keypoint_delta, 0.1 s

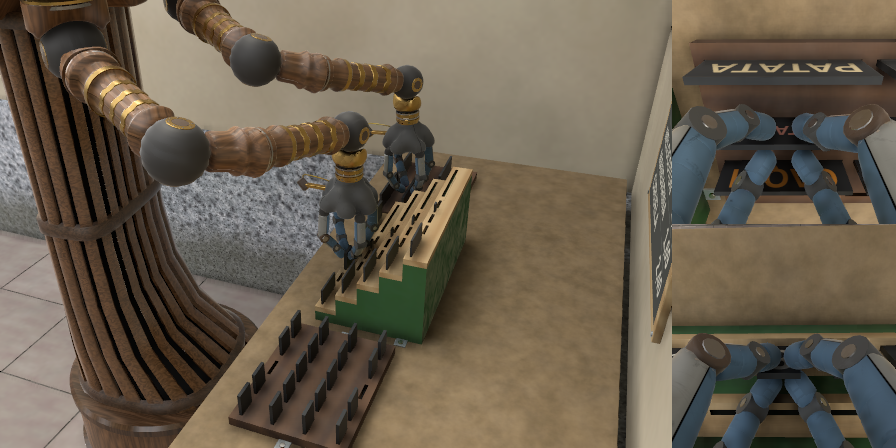R 17 809 1255, -1 100 -2, 92 2 38, 14, tips 0 -17 177, 16 -2 177, -2 16 177, -17 1 177. L 185 819 1586, 7 100 -2, -40 5 92, 28, tips 0 24 179, 23 0 178, 0 -24 179, -24 0 179. Base. Camera 880, -1 51 86, 100 1 0

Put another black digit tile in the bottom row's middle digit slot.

R500493500488500494513500504t500493501i509502501m502507501r492499501 L500500500501499495498500504t500501500i500500500m500500500r499500499 B500500500
